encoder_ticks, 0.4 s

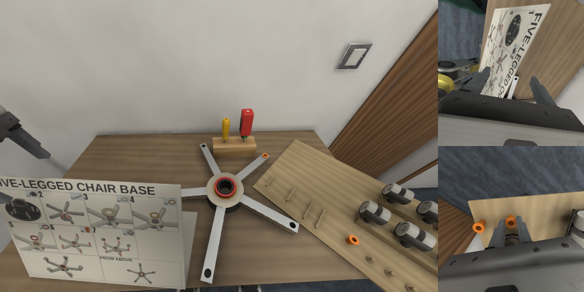R joints 59 88 -98 53 -65 59 84, 249 -701 41, 0 0 -100, -81 59 0, 23. L joints 104 93 -79 131 -74 109 137, 269 360 304, 0 0 -100, 99 12 0, 84. Torso joints 435. Base. Head 0 46. Camera 120 0 529, 69 0 -72, 0 -100 0
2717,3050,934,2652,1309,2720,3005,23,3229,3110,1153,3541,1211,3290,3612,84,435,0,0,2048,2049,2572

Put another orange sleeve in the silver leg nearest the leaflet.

2741,3080,961,2686,1267,2754,3026,0,3229,3111,1153,3541,1210,3290,3611,84,435,0,0,2048,2049,2572
